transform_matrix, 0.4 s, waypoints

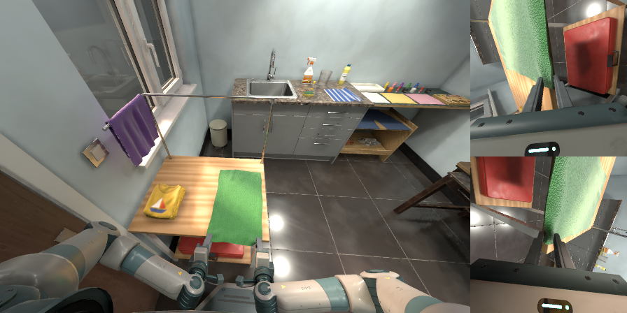R 374 -89 810, 79 0 -62, 62 1 79, 24. L 374 148 809, 78 -1 -62, -62 1 -78, 25. Base. Head 4 45. Camera 135 6 1629, 70 5 -71, 7 -100 0
right matrix: 0.001 0.617 0.787 0.374 1.000 0.005 -0.005 -0.089 -0.007 0.787 -0.617 0.810; gripper: 0.024
left matrix: -0.011 -0.621 0.784 0.374 -1.000 0.006 -0.009 0.148 0.001 -0.784 -0.621 0.809; gripper: 0.025
base: 0.000 0.000 0.000
head: 0.071 0.786

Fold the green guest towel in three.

right matrix: 0.009 0.618 0.786 0.374 1.000 -0.009 -0.004 -0.089 0.004 0.786 -0.618 0.811; gripper: 0.014
left matrix: -0.003 -0.619 0.785 0.374 -1.000 0.008 0.003 0.148 -0.008 -0.785 -0.619 0.811; gripper: 0.015
head: 0.071 0.787
